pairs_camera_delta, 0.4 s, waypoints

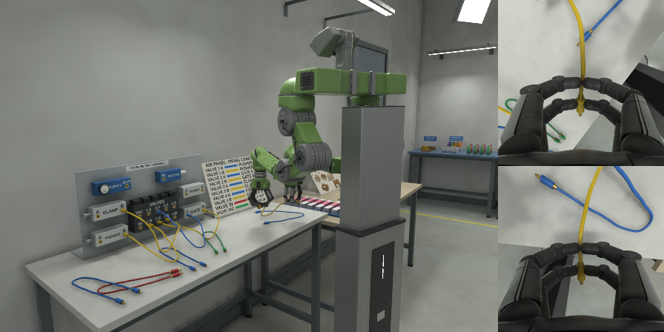R 222 187 1723, 2 99 16, 54 -15 83, 0, tips 19 -8 132, 18 7 131, -18 11 130, -18 -12 130. L 59 200 1661, 3 99 16, 95 3 -31, 0, tips 18 9 131, 18 -7 131, -18 -12 130, -18 12 130. Base. Camera 578, -2 -99 -16

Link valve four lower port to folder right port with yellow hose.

R: position x=-23 y=-57 z=+30 rotation rx=+0.1 ry=+0.0 rz=-0.1 thumb thumb_x=+0 thumb_y=+22 thumb_z=-20 index index_x=+0 index_y=-32 index_z=-29 middle middle_x=+0 middle_y=-28 middle_z=-23 ring ring_x=+0 ring_y=+30 ring_z=-24 | L: position x=-20 y=-56 z=+27 rotation rx=-0.2 ry=-4.1 rz=-0.8 grip=+1 thumb thumb_x=+0 thumb_y=-22 thumb_z=-18 index index_x=+0 index_y=+31 index_z=-27 middle middle_x=+0 middle_y=+30 middle_z=-25 ring ring_x=+0 ring_y=-29 ring_z=-24 | base forward=+0 left=+0 turn_left=+0.0
